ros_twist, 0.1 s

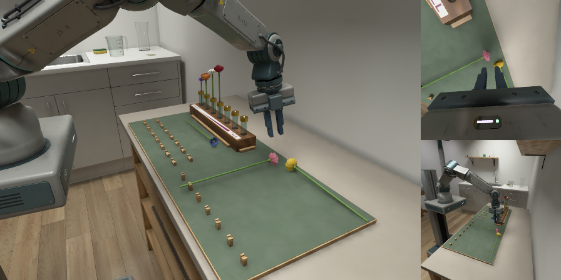R 706 -60 946, 18 -7 -98, 96 -19 19, 17. Base. Camera 312 -679 1273, 28 85 -44, 95 -32 -2

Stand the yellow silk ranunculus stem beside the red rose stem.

twist: {linear: {x: 0.093, y: -0.240, z: -0.063}, angular: {x: -0.82, y: 0.30, z: 0.45}}
gripper: {position: 0.017}
cmd_vel: {linear: {x: 0.000, y: 0.000}, angular: {z: 0.00}}
